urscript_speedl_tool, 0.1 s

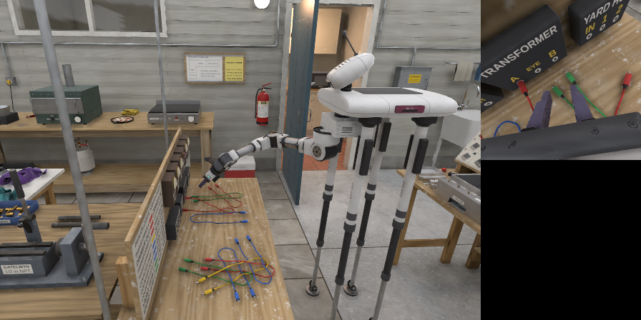R -212 775 1537, -62 76 19, 33 3 94, 32. Base. Camera 889, 0 37 93, 100 -1 0

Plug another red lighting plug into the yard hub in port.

speedl(in_tool([-0.021, 0.212, 0.028, -0.64, 0.01, 0.77]), a=5)
rq_move(182)
set_base([0.000, 0.000, 0.00])
